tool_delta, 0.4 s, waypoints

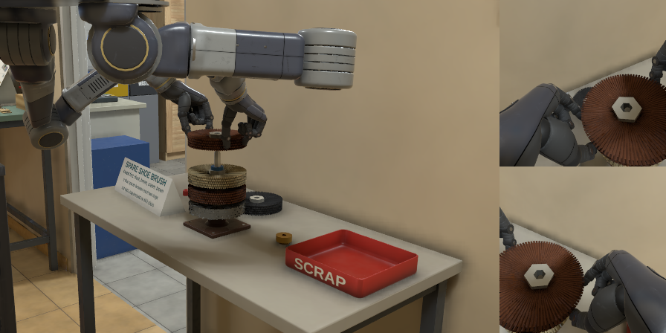R -27 247 1265, -21 94 25, 76 -1 65, 22, tips 12 21 124, 14 74 125, 6 43 73, -10 40 65, -22 39 59. L -119 248 1369, 23 94 -25, -74 0 -67, 22, tips 13 -21 124, 14 -73 125, 6 -43 74, -10 -40 66, -21 -39 60. Base. Camera 473, 0 23 97, 100 -2 0

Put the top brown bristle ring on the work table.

R498487449500501500499t503501500i501499500m500500500r500500499l501500499 L542512465499501503499t504499500i502502500m500500500r500500500l500500500 B500500500
